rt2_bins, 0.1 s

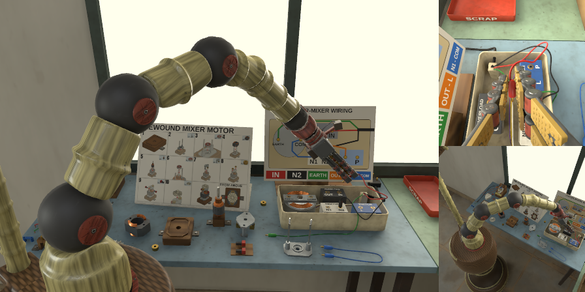R 856 -215 169, 42 -54 -72, -77 -63 2, 10. Base. Camera -227 -553 792, 70 57 -44, 63 -78 -2

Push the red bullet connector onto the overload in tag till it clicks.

0 137 133 120 117 120 129 255 128 128 128
